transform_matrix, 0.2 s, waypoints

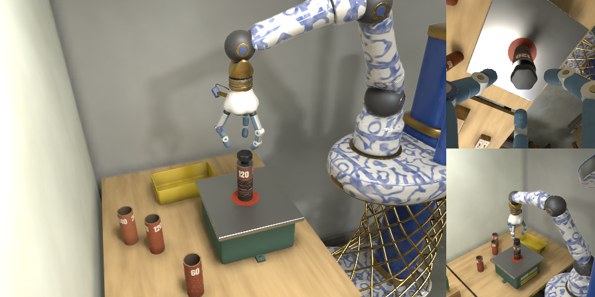R 528 -1 1066, 0 0 -100, -100 9 0, 63, tips 0 -40 147, 34 20 147, -34 20 147. Base. Camera 879 802 1551, -30 -81 -50, -93 37 -4
matrix: -0.094 -0.996 -0.004 0.528 -0.996 0.094 -0.003 -0.001 0.003 0.003 -1.000 1.066; gripper: 0.063; thumb: 0.000 -0.040 0.147; index: 0.034 0.020 0.147; middle: -0.034 0.020 0.147
base: 0.000 0.000 0.000

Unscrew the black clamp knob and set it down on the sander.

matrix: -0.093 -0.996 -0.004 0.526 -0.996 0.093 -0.003 -0.001 0.004 0.004 -1.000 1.055; gripper: 0.053; thumb: 0.000 -0.034 0.147; index: 0.030 0.017 0.147; middle: -0.030 0.018 0.147
